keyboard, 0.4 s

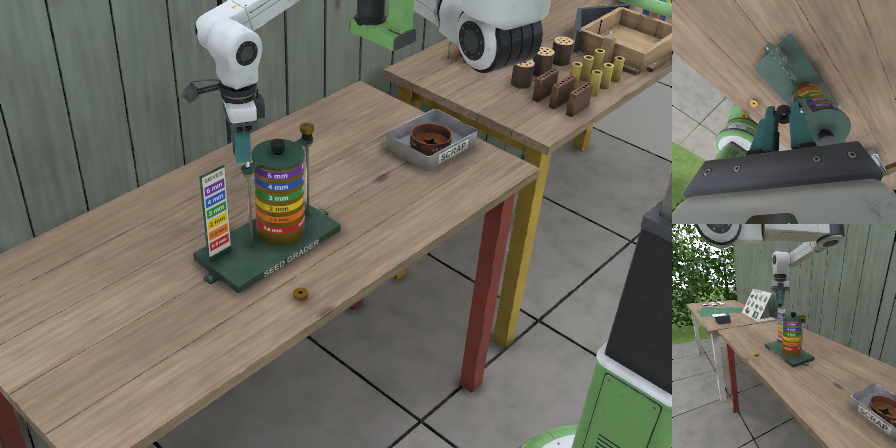R -169 918 1398, -1 100 0, -27 0 96, 19. Base. Camera 1201, 1 62 79, 100 -1 0

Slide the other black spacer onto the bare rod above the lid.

> d5 f6 w24 q7 x10
